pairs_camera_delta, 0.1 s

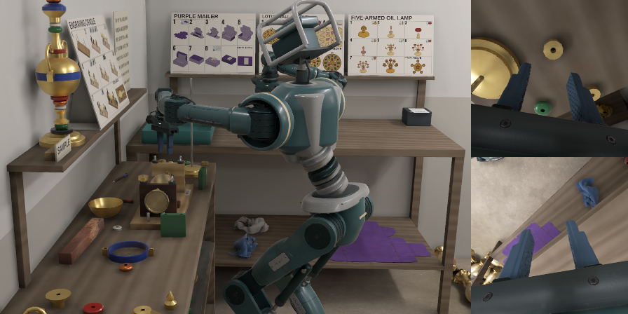R 137 -184 2538, 0 97 26, -85 -14 51, 40. L -268 -26 2406, -1 97 25, -69 -19 70, 45. Base. Camera 1420, 1 -97 -25

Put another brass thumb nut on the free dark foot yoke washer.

R: position x=+0 y=+0 z=+0 | L: position x=-6 y=+17 z=+1
